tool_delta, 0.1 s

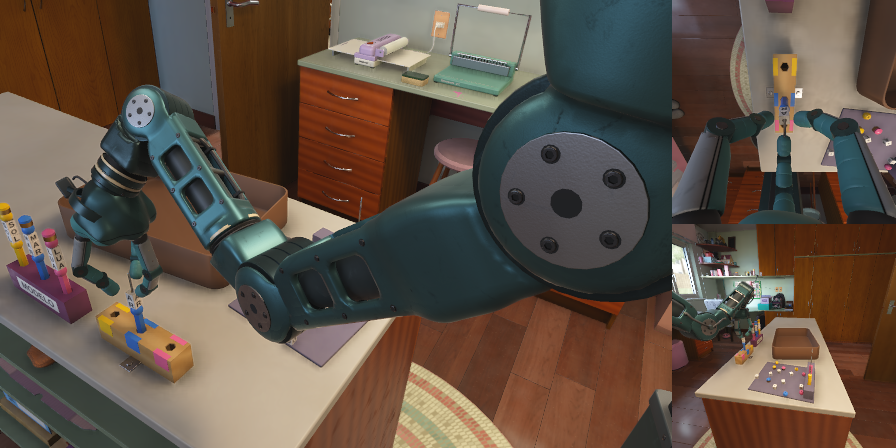R -260 467 521, 0 100 0, 87 0 50, 28, tips 0 -23 152, 19 11 152, -19 11 152. Base. Camera 614, 3 56 83, 100 -6 0

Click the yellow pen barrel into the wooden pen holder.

R500501466500500501501t500500500i499500500m500500500 B500500500
